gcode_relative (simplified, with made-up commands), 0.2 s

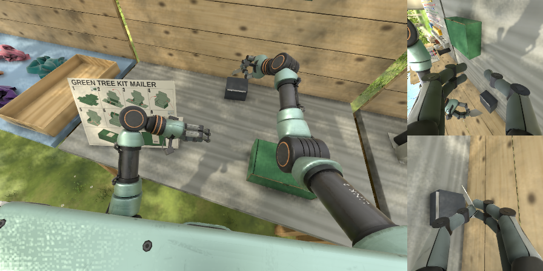R 824 -98 213, 72 46 -51, 59 -3 80, 0, tips 0 -7 144, 12 4 145, -12 5 146. L 428 49 184, 18 -81 -55, 19 58 -79, 30, tips 0 25 145, 12 -23 146, -12 -23 147. Base. Head 7 56. Camera 125 9 660, 55 7 -83, 12 -99 0

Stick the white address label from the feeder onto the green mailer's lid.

T1 G91 G1 X-3.4 Y-0.1 Z10.6 A0.1 B-0.8 C-0.1 S0.0
T2 G91 G1 X0.0 Y0.0 Z0.0 A0.0 B0.0 C0.0 S29.9
